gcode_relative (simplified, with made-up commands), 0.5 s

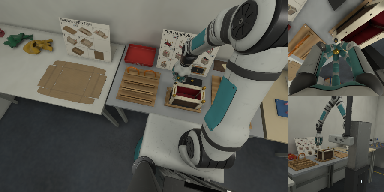R 479 91 207, 0 0 -100, -100 2 0, 15, tips 0 -15 146, 15 -5 146, 9 13 146, -10 12 147, -14 -4 146. Base. Camera -1 201 938, 38 9 -92, 24 -97 0

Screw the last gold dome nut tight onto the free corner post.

G91 G1 X1.4 Y0.7 Z-22.0 A0.2 B0.1 C0.0 S0.0
